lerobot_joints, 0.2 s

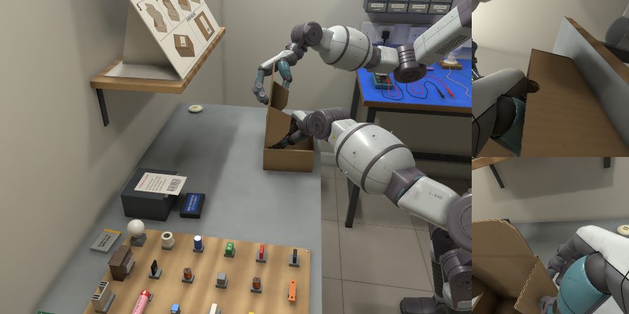R joints 40 33 -20 104 61 -65 39, 701 -121 942, -12 70 -71, 99 7 -11, 28, tips 21 36 151, 30 83 154, 5 85 153. L joints 47 32 -56 105 34 -32 -41, 674 -52 824, 69 -12 -72, -3 98 -19, 17, tips 19 -40 154, 30 -79 156, 6 -75 155. Torso joints 514. Base. Camera 626 1035 1467, 14 -82 -55, -99 -17 -1
{"right_j1.pos": 40.1, "right_j2.pos": 33.0, "right_j3.pos": -19.6, "right_j4.pos": 104.3, "right_j5.pos": 61.0, "right_j6.pos": -64.9, "right_j7.pos": 39.4, "right_grip.pos": 23, "right_thumb_x.pos": 20.5, "right_thumb_y.pos": 36.1, "right_thumb_z.pos": 151.3, "right_index_x.pos": 30.1, "right_index_y.pos": 83.3, "right_index_z.pos": 153.7, "right_middle_x.pos": 5.4, "right_middle_y.pos": 84.7, "right_middle_z.pos": 152.9, "left_j1.pos": 46.5, "left_j2.pos": 32.0, "left_j3.pos": -55.5, "left_j4.pos": 105.3, "left_j5.pos": 34.3, "left_j6.pos": -32.4, "left_j7.pos": -41.1, "left_grip.pos": 14, "left_thumb_x.pos": 19.2, "left_thumb_y.pos": -39.9, "left_thumb_z.pos": 153.6, "left_index_x.pos": 30.4, "left_index_y.pos": -79.1, "left_index_z.pos": 156.1, "left_middle_x.pos": 6.0, "left_middle_y.pos": -75.3, "left_middle_z.pos": 154.9, "t1.pos": 513.5, "forward.pos": 0.0, "left.pos": 0.0, "turn_left.pos": 0.0}

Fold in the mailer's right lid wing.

{"right_j1.pos": 40.7, "right_j2.pos": 34.1, "right_j3.pos": -18.7, "right_j4.pos": 102.4, "right_j5.pos": 63.2, "right_j6.pos": -65.1, "right_j7.pos": 37.3, "right_grip.pos": 42, "right_thumb_x.pos": 21.0, "right_thumb_y.pos": 23.9, "right_thumb_z.pos": 152.9, "right_index_x.pos": 30.1, "right_index_y.pos": 93.6, "right_index_z.pos": 154.1, "right_middle_x.pos": 6.4, "right_middle_y.pos": 94.7, "right_middle_z.pos": 153.8, "left_j1.pos": 47.0, "left_j2.pos": 31.8, "left_j3.pos": -56.3, "left_j4.pos": 103.7, "left_j5.pos": 35.4, "left_j6.pos": -31.9, "left_j7.pos": -41.7, "left_grip.pos": 14, "left_thumb_x.pos": 32.8, "left_thumb_y.pos": -36.7, "left_thumb_z.pos": 154.8, "left_index_x.pos": 30.6, "left_index_y.pos": -72.4, "left_index_z.pos": 154.1, "left_middle_x.pos": 5.9, "left_middle_y.pos": -75.2, "left_middle_z.pos": 154.9, "t1.pos": 512.4, "forward.pos": 0.0, "left.pos": 0.0, "turn_left.pos": 0.0}
